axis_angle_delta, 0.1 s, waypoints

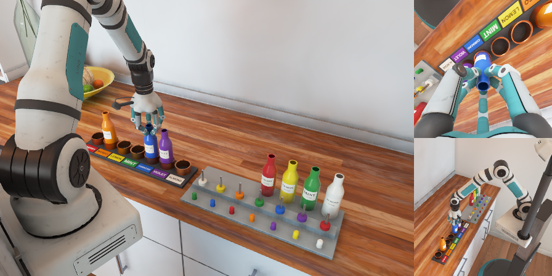R 474 335 146, 0 0 -100, 95 32 0, 21, tips 0 -19 146, 17 -6 146, 12 14 146, -10 15 146, -17 -5 146. Base. Camera -40 -514 774, 56 60 -57, 73 -69 -1

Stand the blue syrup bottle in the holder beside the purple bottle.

position: -0.1 0.0 -0.1; rotation: -0.03 -0.52 0.86 0.6; gripper: 2.9; thumb: 0.0 -0.6 0.0; index: 0.5 -0.2 0.0; middle: 0.3 0.5 0.0; ring: -0.4 0.5 0.0; little: -0.5 -0.2 0.0
base: 0.0 0.0 0.0
